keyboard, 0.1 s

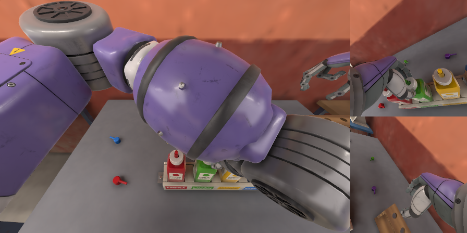R 442 199 312, 0 100 0, -49 1 87, 46, tips 15 16 124, 24 77 125, 6 77 125, -10 40 66. L 94 302 150, 0 100 0, 29 0 -96, 34, tips 15 -22 124, 24 -71 125, 6 -71 125, -10 -40 66. Base. Head 0 45. Camera 487, 0 71 71, 100 0 0

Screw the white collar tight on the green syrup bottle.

R> x1 L> f1 e9 x17 thumb 1 -10 -3 index -1 5 -1 middle 0 5 -2 ring 0 0 -2
